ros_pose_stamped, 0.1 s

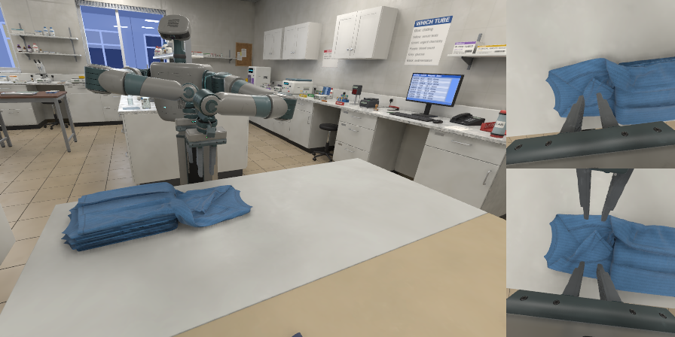R 470 241 196, 14 10 -98, 57 -82 0, 30. L 572 320 191, -14 -10 -99, 61 -79 0, 30. Base. Camera 1359 625 555, -91 -15 -38, -18 98 4
right_pose: {position: {x: 0.4705, y: 0.2406, z: 0.1965}, orientation: {x: -0.950, y: -0.299, z: -0.083, w: 0.026}}
right_gripper: {position: 0.0299}
left_pose: {position: {x: 0.5725, y: 0.3204, z: 0.1911}, orientation: {x: 0.944, y: 0.320, z: -0.080, w: 0.025}}
left_gripper: {position: 0.0300}
base: {forward: 0.0000, left: 0.0000, turn_left: 0.000}

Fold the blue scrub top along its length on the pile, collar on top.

right_pose: {position: {x: 0.4701, y: 0.2410, z: 0.1965}, orientation: {x: -0.950, y: -0.300, z: -0.083, w: 0.026}}
left_pose: {position: {x: 0.5601, y: 0.3417, z: 0.1742}, orientation: {x: 0.928, y: 0.366, z: -0.071, w: 0.021}}
base: {forward: -0.0001, left: 0.0001, turn_left: 0.000}
